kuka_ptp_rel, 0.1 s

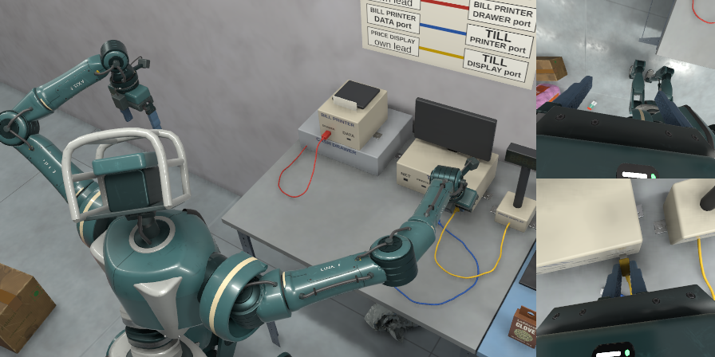R joints 100 47 -113 58 99 -53 11, 666 -415 45, 46 0 -89, 0 -100 0, 16. L joints 8 131 30 107 -37 106 -146, 280 308 344, 0 0 -100, 0 -100 0, 110. Torso joints 287. Base. Camera -314 -771 1197, 49 53 -70, 61 -77 -16

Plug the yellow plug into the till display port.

R: PTP_REL {A1 -0.53, A2 -0.91, A3 0.46, A4 -1.71, A5 0.48, A6 -0.21, A7 -0.88}
R: GRIP(0.0)
L: PTP_REL {A1 -0.09, A2 0.05, A3 0.02, A4 -0.04, A5 0.00, A6 -0.03, A7 -0.02}
